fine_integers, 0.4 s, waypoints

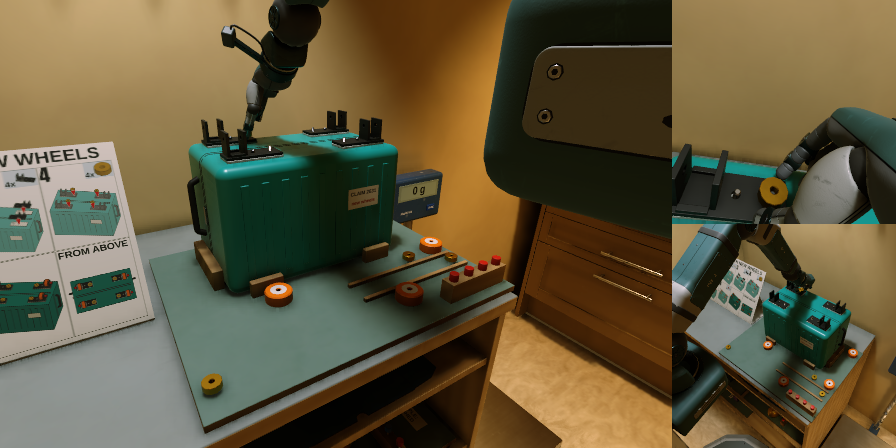R 736 -20 265, 20 33 -92, 85 -52 0, 19, tips 14 23 124, 15 71 125, 7 44 72. Base. Camera 58 334 399, 69 -60 -41, -65 -76 1
73593,-2002,26485,-25353,-14191,-5068,1903,1447,2322,12402,1513,7089,12542,660,4362,7158,0,0,0

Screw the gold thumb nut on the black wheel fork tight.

73606,-2129,26557,-25378,-14200,-5110,2246,1523,2069,12427,1539,7271,12505,657,4329,7375,-6,0,-9
